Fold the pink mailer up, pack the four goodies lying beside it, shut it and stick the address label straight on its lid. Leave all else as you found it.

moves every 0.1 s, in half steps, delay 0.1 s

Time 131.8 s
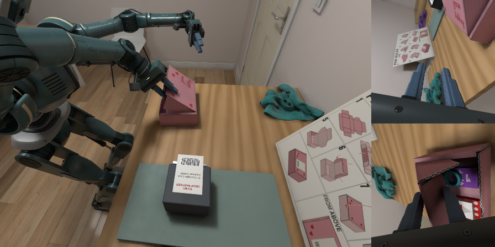C548 R484605381568573500427568499033e425529320 L515588446525526407493597525026e426576496

R491532500499500475500
R489526499500502513500e513520488
R487518498500502554505e507520468
R488510496499500573500e510524471
R489506499501500579504
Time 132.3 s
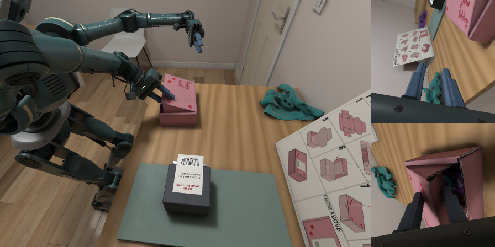C548 R480611381559581499419559500039e428534317 L515589446525526407493597525026e426576496

R488506501502500577500
R488508501501500574500
R491514500501498561500
R493520501501498547500
R496528500500500531500
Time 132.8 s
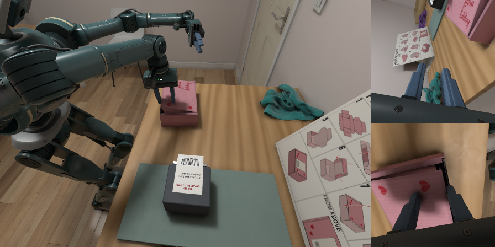C548 R478612381499600500400499499044e436546322 L515589446525526407493597525026e426576496

R498528499500500518500
R498518499
R500502500
R500470500
R503436495500502500497
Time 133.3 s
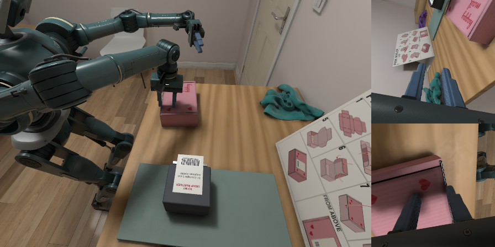C548 R478615381488599500401488499042e438549323 L515589446525526407493597525026e426576496

R515420474500502496500
R530428448499504488492
R545448427499506484500e478474462
R553466417497506483493e480484459
R555474411498508481500e483490458
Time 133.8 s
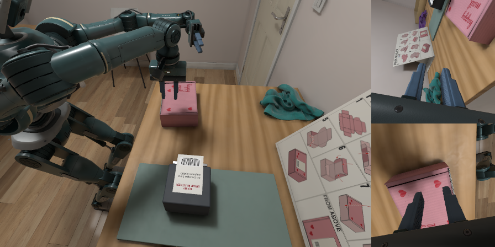C548 R485598369498600500400498503027e433542316 L515589446525526407493597525026e426576496

R556474410498508481493
R556474410496508480500
R554476413497506479493
R555474411499506479500
R555474411498508481496
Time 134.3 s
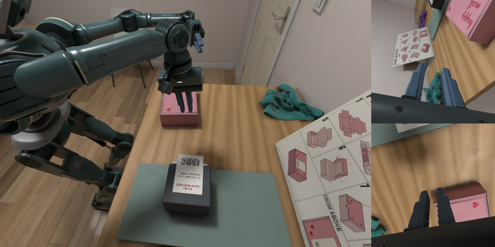C548 R501591344517599498402517510010e428542305 L515589446525526407493597525026e426576496

R554476413496508480500
R549478419497506483495
R537482440498504486500
R523488462498504490500
R510494485
